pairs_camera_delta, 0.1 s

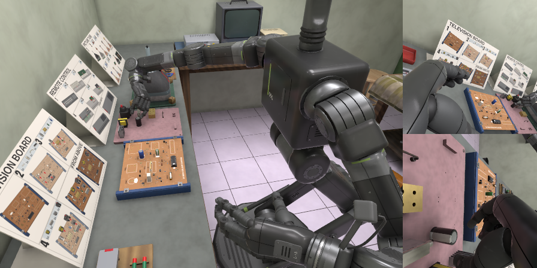R -292 -93 1169, -37 93 6, 80 35 -48, 29, tips 15 16 125, 15 77 125, 7 43 74, -10 41 66, -22 39 60. L 93 130 501, -23 -34 91, 97 -8 22, 96, tips 15 12 123, 21 -106 124, 4 -106 125, -13 -107 122, -28 -104 102. Base. Camera 685, -1 -80 -60

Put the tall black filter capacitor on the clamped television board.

R: position x=+2 y=+6 z=+6 grip=-7 thumb thumb_x=+0 thumb_y=+6 thumb_z=+0 index index_x=+0 index_y=-5 index_z=+0 middle middle_x=+0 middle_y=+0 middle_z=-1 ring ring_x=+0 ring_y=+0 ring_z=-1 little little_x=+0 little_y=+0 little_z=-1 | L: position x=+0 y=+0 z=+0 rotation rx=+0.0 ry=+0.0 rz=+0.0 thumb thumb_x=+0 thumb_y=+0 thumb_z=+0 index index_x=+0 index_y=+0 index_z=+0 middle middle_x=+0 middle_y=+0 middle_z=+0
